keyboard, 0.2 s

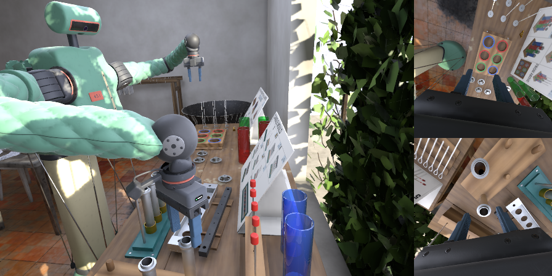R -72 349 421, 0 100 0, -69 0 72, 58. L -79 138 1472, 0 100 0, 99 0 -11, 46. Camera 510, -2 32 95, 100 7 0

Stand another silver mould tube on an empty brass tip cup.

R> f20 w1
